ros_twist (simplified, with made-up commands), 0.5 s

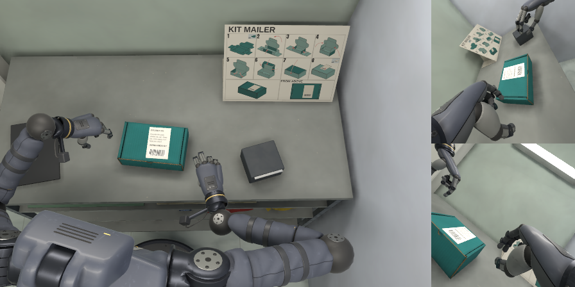R 419 -165 148, 63 23 -74, 70 25 67, 18, tips 15 30 124, 24 63 126, 6 63 125, -10 41 66, -21 39 59. L 464 170 155, 0 0 -100, -55 84 0, 38, tips 15 -11 124, 15 -83 125, 6 -44 75, -10 -41 66, -21 -39 60. Base. Camera 40 -238 1314, 36 2 -93, 9 -100 1

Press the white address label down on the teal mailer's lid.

finished: true
